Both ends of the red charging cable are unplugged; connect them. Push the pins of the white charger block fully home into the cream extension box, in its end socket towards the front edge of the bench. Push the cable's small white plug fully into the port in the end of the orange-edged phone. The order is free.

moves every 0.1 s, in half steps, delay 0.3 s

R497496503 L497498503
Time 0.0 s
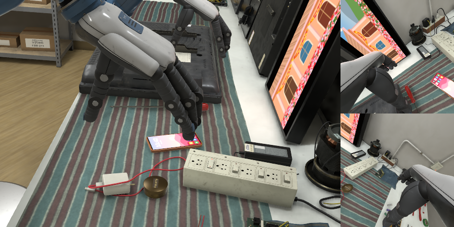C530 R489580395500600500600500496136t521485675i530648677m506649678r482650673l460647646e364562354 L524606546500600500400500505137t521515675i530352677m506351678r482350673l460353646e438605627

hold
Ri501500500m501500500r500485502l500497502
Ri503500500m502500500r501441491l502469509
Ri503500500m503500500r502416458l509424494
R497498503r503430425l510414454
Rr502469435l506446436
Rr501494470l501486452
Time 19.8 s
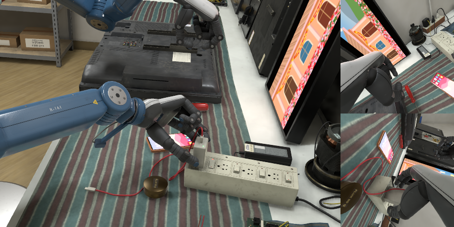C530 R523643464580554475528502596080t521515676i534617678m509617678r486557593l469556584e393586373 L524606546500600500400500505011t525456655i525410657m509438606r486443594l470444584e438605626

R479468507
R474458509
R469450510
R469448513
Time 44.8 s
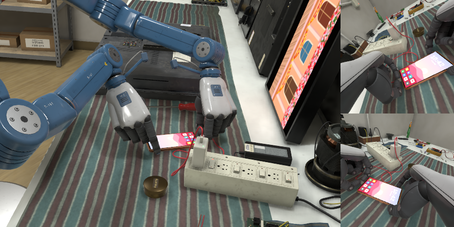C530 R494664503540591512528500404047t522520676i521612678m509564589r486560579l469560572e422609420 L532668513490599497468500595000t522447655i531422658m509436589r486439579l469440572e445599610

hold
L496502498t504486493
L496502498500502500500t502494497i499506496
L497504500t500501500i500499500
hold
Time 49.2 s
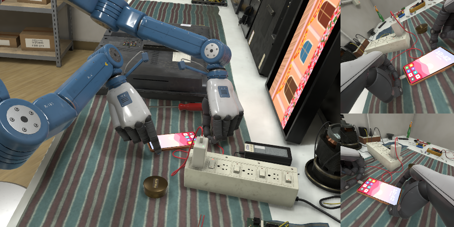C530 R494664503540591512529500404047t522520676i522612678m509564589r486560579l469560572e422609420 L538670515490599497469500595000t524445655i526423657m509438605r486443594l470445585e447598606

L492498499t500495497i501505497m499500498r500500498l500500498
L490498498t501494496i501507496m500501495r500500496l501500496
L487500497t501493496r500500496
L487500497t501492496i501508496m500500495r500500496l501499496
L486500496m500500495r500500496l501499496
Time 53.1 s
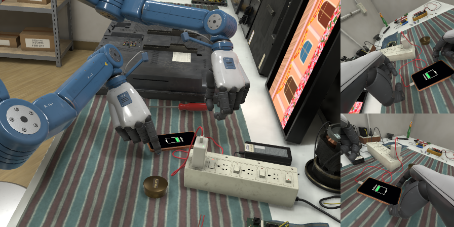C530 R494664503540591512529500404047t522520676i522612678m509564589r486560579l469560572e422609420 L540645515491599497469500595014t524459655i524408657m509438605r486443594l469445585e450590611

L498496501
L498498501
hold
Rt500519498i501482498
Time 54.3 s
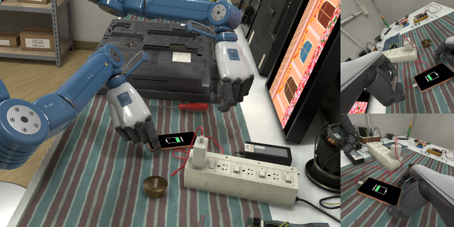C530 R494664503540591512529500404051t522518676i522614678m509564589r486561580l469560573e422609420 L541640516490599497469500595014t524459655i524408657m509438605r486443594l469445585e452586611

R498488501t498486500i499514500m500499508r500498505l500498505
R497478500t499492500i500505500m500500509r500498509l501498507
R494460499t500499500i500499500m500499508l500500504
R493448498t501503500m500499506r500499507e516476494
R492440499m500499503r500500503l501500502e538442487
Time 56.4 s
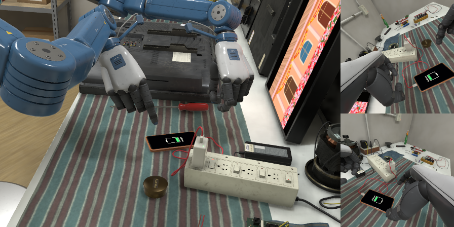C530 R490636501540591512529500404066t521506676i521626678m509562605r486557593l469556584e440573415 L541640516490599497469500595014t524459655i524408657m509438605r486443594l469445585e452586611

hold
hold
hold
hold
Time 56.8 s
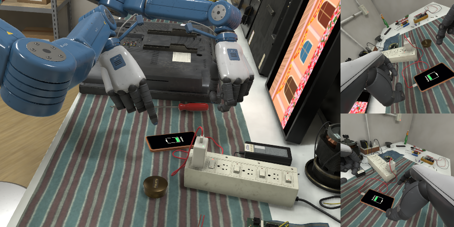C530 R490636502540591512529500404066t521506676i521626678m509562605r486557593l469556584e440574415 L541640516490599497469500595014t524459655i524408657m509438605r486443594l469445585e452586611

hold
hold
hold
hold
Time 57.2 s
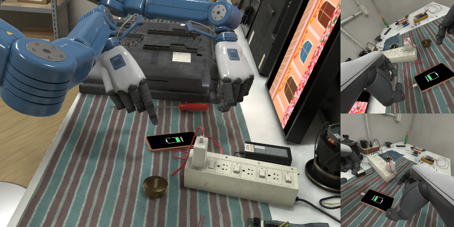C530 R489636502540591512529500404066t521506676i521626678m509562605r486557593l469556584e440574415 L541640516490599497469500595014t524459655i524408657m509438605r486443594l469445585e452586611

hold
hold
hold
hold
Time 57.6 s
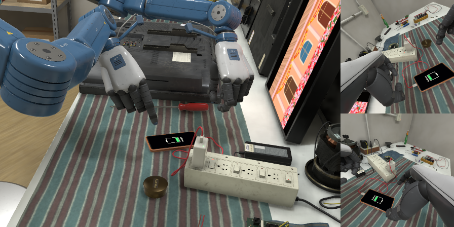C530 R489636502540591512529500404066t521506676i521626678m509562605r486557593l469556584e440574415 L541640516490599497469500595014t524459655i524408657m509438605r486443594l469445585e452586611

done
